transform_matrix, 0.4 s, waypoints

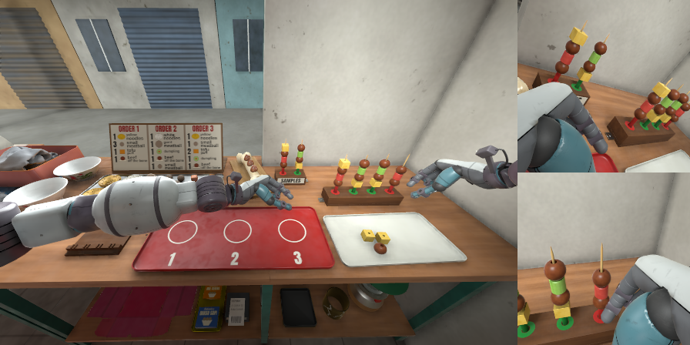R 778 -426 141, 15 47 -87, 96 -29 2, 23, tips 21 28 153, 22 89 155, 9 54 93. L 680 -5 107, -7 -89 -44, -100 6 3, 16, tips 21 -32 153, 23 -83 155, 8 -54 92. Base. Head 10 34. Camera 240 15 509, 82 14 -56, 17 -98 0
right matrix: 0.241 0.958 0.155 0.778 0.834 -0.286 0.472 -0.426 0.497 0.015 -0.868 0.141; gripper: 0.023; thumb: 0.021 0.028 0.153; index: 0.022 0.089 0.155; middle: 0.009 0.054 0.093
left matrix: -0.005 -0.998 -0.068 0.680 -0.443 0.063 -0.894 -0.005 0.896 0.026 -0.442 0.107; gripper: 0.016; thumb: 0.021 -0.032 0.153; index: 0.023 -0.083 0.155; middle: 0.008 -0.054 0.092
base: 0.000 0.000 0.000
head: 0.174 0.592

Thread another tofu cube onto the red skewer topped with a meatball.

right matrix: -0.120 0.991 -0.063 0.656 0.858 0.135 0.495 -0.337 0.499 0.006 -0.866 0.066; thumb: 0.021 0.027 0.153; index: 0.023 0.088 0.155
left matrix: -0.005 -0.998 -0.068 0.680 -0.444 0.063 -0.894 -0.005 0.896 0.026 -0.443 0.106; thumb: 0.021 -0.033 0.153; index: 0.023 -0.082 0.155
